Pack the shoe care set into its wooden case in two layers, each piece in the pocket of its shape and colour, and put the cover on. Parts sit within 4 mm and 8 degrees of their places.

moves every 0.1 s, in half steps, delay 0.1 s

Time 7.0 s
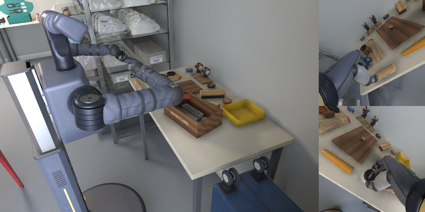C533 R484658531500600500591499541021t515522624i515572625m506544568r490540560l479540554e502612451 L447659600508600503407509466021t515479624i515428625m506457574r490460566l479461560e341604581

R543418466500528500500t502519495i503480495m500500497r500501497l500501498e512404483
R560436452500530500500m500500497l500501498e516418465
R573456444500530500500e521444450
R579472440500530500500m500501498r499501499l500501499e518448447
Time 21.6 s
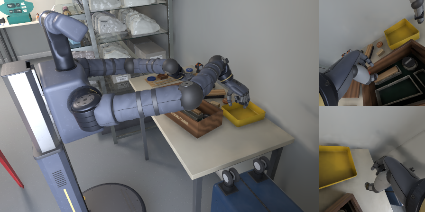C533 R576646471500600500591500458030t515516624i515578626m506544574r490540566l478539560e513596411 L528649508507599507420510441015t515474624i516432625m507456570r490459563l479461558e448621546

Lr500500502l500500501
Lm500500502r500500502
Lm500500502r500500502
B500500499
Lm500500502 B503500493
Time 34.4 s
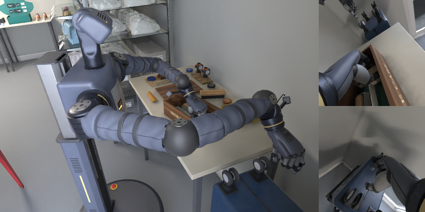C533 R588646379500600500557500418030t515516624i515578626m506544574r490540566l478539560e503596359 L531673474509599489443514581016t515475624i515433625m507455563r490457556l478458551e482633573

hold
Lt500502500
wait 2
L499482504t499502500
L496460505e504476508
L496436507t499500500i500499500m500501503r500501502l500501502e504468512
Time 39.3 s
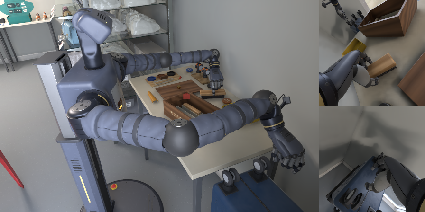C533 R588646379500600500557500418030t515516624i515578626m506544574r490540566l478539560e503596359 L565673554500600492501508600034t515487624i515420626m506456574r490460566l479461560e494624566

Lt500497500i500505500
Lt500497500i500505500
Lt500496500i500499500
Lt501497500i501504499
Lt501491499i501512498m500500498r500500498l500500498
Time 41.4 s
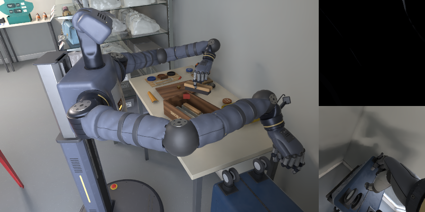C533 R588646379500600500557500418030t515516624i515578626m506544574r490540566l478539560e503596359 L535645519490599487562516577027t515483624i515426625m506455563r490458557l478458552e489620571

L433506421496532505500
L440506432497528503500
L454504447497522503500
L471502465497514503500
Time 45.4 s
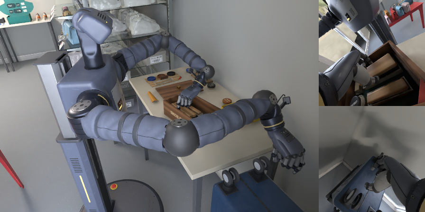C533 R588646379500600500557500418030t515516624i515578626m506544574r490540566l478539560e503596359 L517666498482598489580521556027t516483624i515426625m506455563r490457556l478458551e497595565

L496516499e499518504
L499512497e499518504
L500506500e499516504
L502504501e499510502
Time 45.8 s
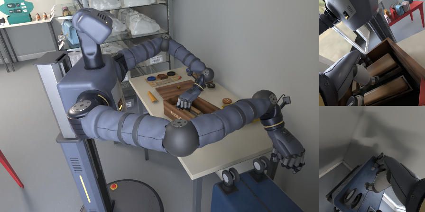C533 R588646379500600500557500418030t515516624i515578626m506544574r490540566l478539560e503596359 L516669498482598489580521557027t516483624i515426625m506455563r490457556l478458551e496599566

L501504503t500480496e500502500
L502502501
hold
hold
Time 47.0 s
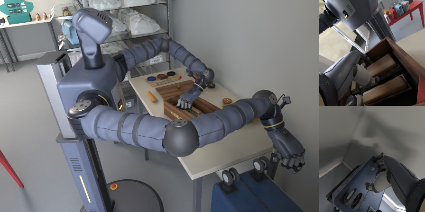C533 R588646379500600500557500418030t515516624i515578626m506544574r490540566l478539560e503596359 L517670498482598489580521557034t516487624i515421626m506455563r490457556l478458551e497600566

hold
hold
hold
L501484503t500499500i500499500m500501504r500501502l500501501
L503464503m500500506r500502506l501502505
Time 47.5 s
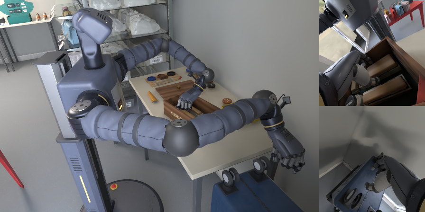C533 R588646379500600500557500418030t515516624i515578626m506544574r490540566l478539560e503596359 L517669498482598489580521557035t516488624i515420626m506455564r490457556l478459551e496599566

L505444504m500500506r500501504l500501504
L507432504m500500506r500503504l501501503e492470504
L506436506m500501505r500502504l501502503e493468502
L505448504m500501504
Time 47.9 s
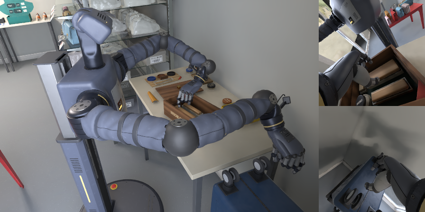C533 R588646379500600500557500418030t515516624i515578626m506544574r490540566l478539560e503596359 L518655499482598489580521556034t516487624i515420626m506456572r490460562l478461556e494593567

L503470503t499500500l501501503
Lr500500502
L500500500r500499502
Ll500499501
hold
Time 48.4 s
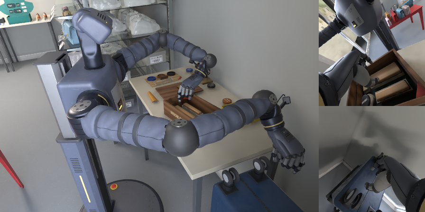C533 R588646379500600500557500418030t515516624i515578626m506544574r490540566l478539560e503596359 L519652500482598489580521557034t515487624i515420626m506457574r490460566l479461559e494592567

Lt500502501i501496501m499500505
Lt500510501i503488501m499495523
Lt500519500i505481500m498472544
Lt500522498i506482498m499448544
Li506486497m498449527
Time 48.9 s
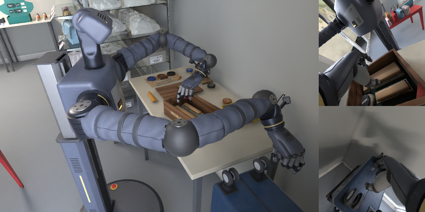C533 R588646379500600500557500418030t515516624i515578626m506544574r490540566l478539560e503596359 L519652500482598489580521557061t515500625i519404627m504444609r490460566l479461559e494592567

Lm503462508
Lm502481500
Lm502491500
hold
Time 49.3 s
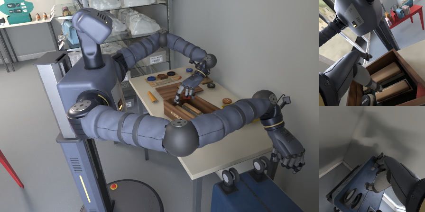C533 R588646379500600500557500418030t515516624i515578626m506544574r490540566l478539560e503596359 L519652500482598489580521557096t515511623i523397625m506394625r490460566l479461559e494592567

Lt500496501i500501500m500502500
L497492516500498500500t500486501i500509500m500511500
L492482537499492497500t500485501i501510500m500512500
L484484566499482496500t500488500i501508499m500512500
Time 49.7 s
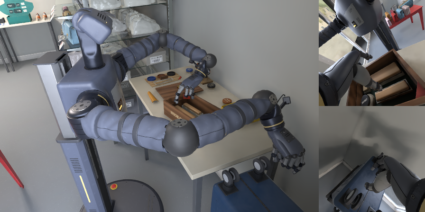C533 R588646379500600500557500418030t515516624i515578626m506544574r490540566l478539560e503596359 L518650502482598489579521558086t515503625i523403626m506400625r490460566l479461559e491592571

L479494590498474493500t500489500i500509499m500512500e414508571
L477502602498468493500t500487500i500512500m500512500e398516572
L477506602500466494500t500486500i500512500m500512500e393520564
L477510602500466494500t500488500i500512500m500512500
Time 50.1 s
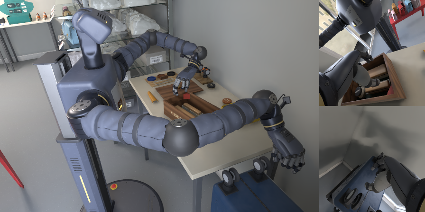C533 R588646379500600500557500418030t515516624i515578626m506544574r490540566l478539560e503596359 L514650521490598485566518573057t515488625i524416625m506415625r490460566l479461559e469595585

L476512599501466492500t500491500i500512500m500512500
L476512599503466492500t500491500i500512500m500512500
L478512600503468492500t500501500i500501500m500501500
L479514601503468492500t501494499i500503500m500503499r500500499l500500499
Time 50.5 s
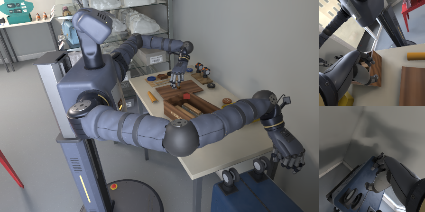C533 R588646379500600500557500418030t515516624i515578626m506544574r490540566l478539560e503596359 L509652544500599484546514588031t515476625i524430625m506430626r490460566l479461559e447604593

L478516598504466493500t500497500i500504500m500505500r500500499l500500501
L478516598504466493500i500505500m500505500r500501500
L478514598504466493500t500498500i500504500m500504500r500500501l501500501e434532497
L478514598504466493500t501493499i500504499m500502499r500500499l501500499e443534494
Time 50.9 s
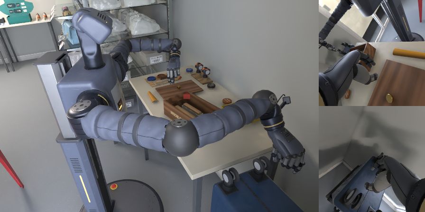C533 R588646379500600500557500418030t515516624i515578626m506544574r490540566l478539560e503596359 L504655566510599487522510597024t515473624i524434625m506433625r490460566l478461560e430611593

L478514598504466493500t500499500i500501500m500501500r500499500l500500499
L478514598506466494500
L478514598506466496500r500500501
L479514596506468496500l501500501
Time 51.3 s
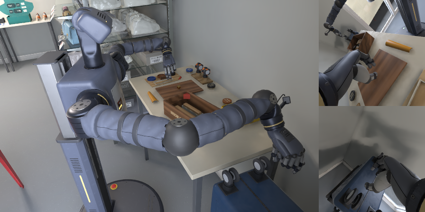C533 R588646379500600500557500418030t515516624i515578626m506544574r490540566l478539560e503595359 L500659588517598494497506600021t515471624i524435625m506434625r490459566l478461559e420615591

L478512598508468494500
L478510598508466494500
L478510598508466496500e491510497
L483508583508472496500
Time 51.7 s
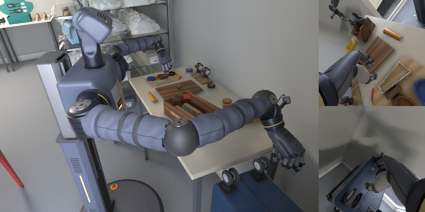C533 R588646379500600500557500418030t515516624i515578626m506544574r490540566l478539560e503596359 L495661610521598503472503596022t515472624i524435625m506434625r490460566l479461560e416617590

L488504561505478497500
L494500538504486499500
L496500518
L498500506502498501500
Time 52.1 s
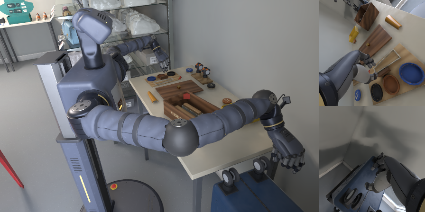C533 R588646379500600500557500418030t515516624i515578626m506544574r490540566l478539560e503596359 L492662622522597510458500591022t515472624i524435625m506434625r490460566l479461560e417617590

hold
hold
L501530498501500498500
L501558498
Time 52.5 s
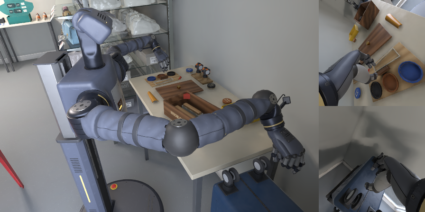C533 R588646379500600500557500418030t515516624i515578626m506544574r490540566l478539560e503596359 L492663623522597510458500591022t515472624i524435625m506434625r490460566l479461560e416617590

L500560500
L500548500
L500528500
L500512500
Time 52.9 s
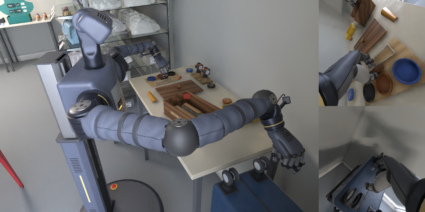C533 R588646379500600500557500418030t515516624i515578626m506544574r490540566l478539560e503596359 L492675623522597510458500591022t515472624i524435625m506434625r490460566l479461560e417618590

hold
hold
hold
Lt500495500i500505500m500505500
hold
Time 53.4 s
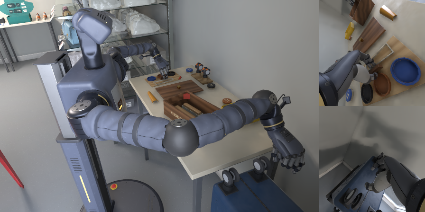C533 R588646379500600500557500418030t515516624i515578626m506544574r490540566l478539560e503596359 L492676623522597510458500591021t515471624i524435626m506435625r490460566l479461560e417618590

Lt500495500i500501500m500505500
Lt500499500m500505500
Li500499499m500505500
Lm500505500
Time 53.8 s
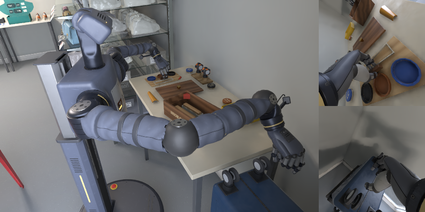C533 R588646379500600500557500418030t515516624i515578626m506544574r490540566l478539560e503596359 L492676623522597510458500591015t515469625i524436626m506442626r490460566l479461560e417618590

Lm500505500
Lt501491497i499504499m500503498r500500499l500500499
Lt502483495i499508499m500505497r500500497l500500497
Lt502477492i498510497m500508495
Lt502483495i499508498m500507496r500500497l501500497
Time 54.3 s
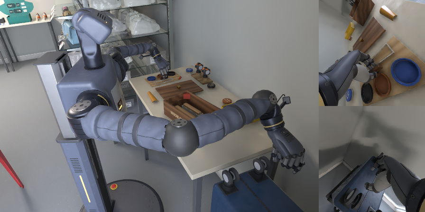C533 R588646379500600500557500418030t515516624i515578626m506544574r490540566l478539560e503596359 L492675623522597511458500591012t514467624i524436626m506443626r490460564l479461558e417618590

Lt502490497i499505498m500504497r500500497l501499497
L501500498m499506497r500500497
L501494498t501490497m499507497l500499498
L503486492t501489497i500502500m499508497r500499498
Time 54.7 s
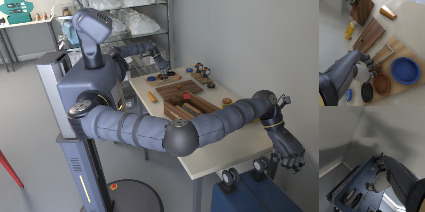C533 R588646379500600500557500418030t515516624i515578626m506544574r490540566l478539560e503596359 L492675623522597511458500591009t515465624i523441624m507442625r490460561l479460555e417618590

L508476482498498499500t501488496m499509496l500499499
L516466465498490499500t501488496i500504499r500499498l500499499
L526458446500478500500t500487496i499506498m499509496l500499499e466512489
L535454432500470500500t499486495r500499498
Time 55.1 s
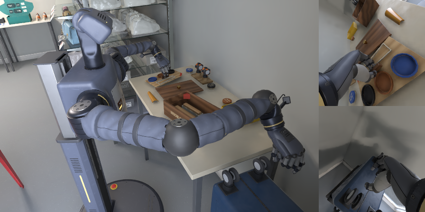C533 R588646379500600500557500418030t515516624i515578626m506544574r490540566l478539560e503596359 L496669615521597512450500587007t516464624i523440624m506443625r490459559l479459553e412619589

L542452423500466500500t499484494i499506498m500510495l500500499
L548454419500464500500
L550456418500462500500t500482494i499507498m500510495r499499498l500500499
L548458417498462499500e497488501
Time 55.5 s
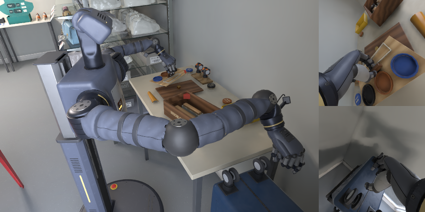C533 R588646379500600500557500418030t515516624i515578626m506544574r490540566l478539560e503596359 L506659598517597518429499570007t516464624i523441624m507443625r490458557l478459552e408618588

L547458416498464499500e509490505
L545460414498464499500e522484509
L544462411498464499500e532480513
L540462410500462500500e544482514
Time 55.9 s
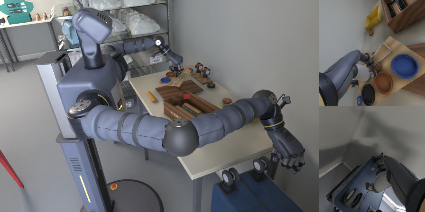C533 R588646379500600500557500418030t515516624i515578626m506544574r490540566l478539560e503596359 L516650580512597521413500549007t516464624i523441625m507443625r490457556l478459552e413614590

L534466408500462500500t499482493l500499499
L531468407498462499500
L527470406498462499500
L523470404498462499500
